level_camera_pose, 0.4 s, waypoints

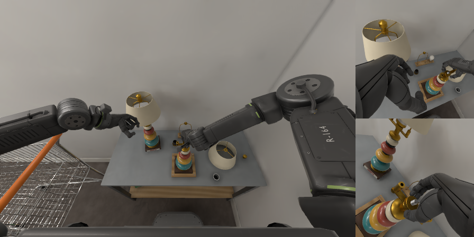R 41 545 319, 0 100 -1, -30 1 95, 30, tips 12 18 105, 20 60 105, 6 61 106, -8 33 54, -18 33 49. L -160 385 278, 64 72 -25, -3 -31 -95, 23, tips 13 -15 91, 14 -64 91, 5 -37 63, -8 -33 55, -18 -33 50. Base. Head 0 48. Camera 857, 0 74 67, 100 0 0
R510636330500600499470501595030t500500500i500500500m500500500r500500500l500500500 L460596320564572475497469405023t500500500i500500500m500500500r500500500l500500500 B500500500 E500500

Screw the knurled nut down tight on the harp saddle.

R511636330500600500448500585030t501500500r500500501 L460596320564572475497469405024
